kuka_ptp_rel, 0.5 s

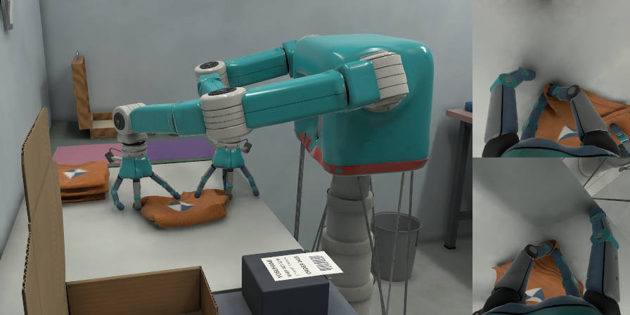R joints 81 16 -82 101 75 -83 6, 338 32 15, 3 2 -100, -8 100 1, 0, tips 0 -6 124, 76 0 122, 0 7 123, -76 0 122. L joints 80 20 -75 55 -96 81 -36, 560 80 14, -2 0 -100, 8 -100 0, 3, tips 0 4 121, 40 0 123, 0 -12 123, -96 0 108. Torso joints 385. Base. Camera 443 1283 484, -10 -95 -28, -99 10 0

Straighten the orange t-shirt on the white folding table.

R: PTP_REL {A1 1.53, A2 0.42, A3 2.78, A4 1.10, A5 2.75, A6 -1.36, A7 0.27}
L: PTP_REL {A1 1.51, A2 2.55, A3 0.86, A4 3.36, A5 1.07, A6 2.09, A7 1.09}
L: GRIP(0.0)
